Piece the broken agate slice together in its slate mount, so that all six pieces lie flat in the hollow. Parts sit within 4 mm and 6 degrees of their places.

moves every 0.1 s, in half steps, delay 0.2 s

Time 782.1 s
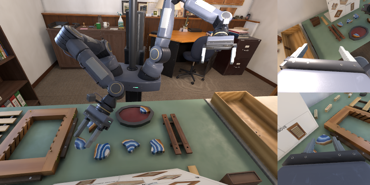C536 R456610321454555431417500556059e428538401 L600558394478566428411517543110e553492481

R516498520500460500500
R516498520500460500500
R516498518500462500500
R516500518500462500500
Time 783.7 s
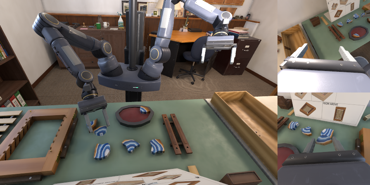C536 R471610336545556431416500445059e397532419 L599558394478566428411517543110e553492481

R518498520500460498500
R516498520500460500500
R516498520500462500500
R516500522500462500500
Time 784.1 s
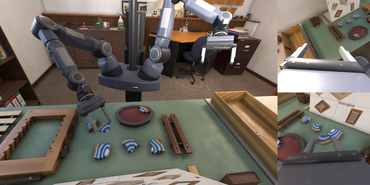C536 R474610340563556446435500424059e393535420 L599558394478566428411517543110e553492481

R518498522500460500500
R518498520500460500500
R518498520500460500500
R516498520500462500500
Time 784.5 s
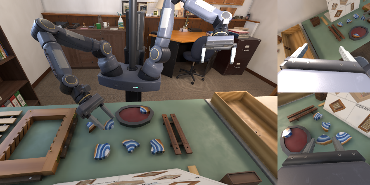C536 R478610344576556467460500408059e393538418 L599558394478566428411517543110e553492481

R516498520500462500500
R518498522500460500500
R518498522500460500500e516530472
R516498520500462500500e518530472
